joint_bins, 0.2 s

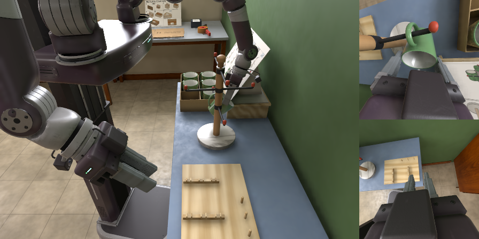R joints 71 27 36 108 -94 -45 12, 312 -439 352, 68 17 -71, 25 -97 1, 26. L joints 11 89 -10 79 17 43 147, 439 215 146, -30 -26 -92, 8 95 -30, 86. Torso joints 931. Base. Camera 446 -699 686, -20 79 -58, 97 22 -4

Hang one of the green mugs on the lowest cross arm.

128 128 128 128 128 128 128 71 128 128 128 128 128 127 128 255 128 128 128 128
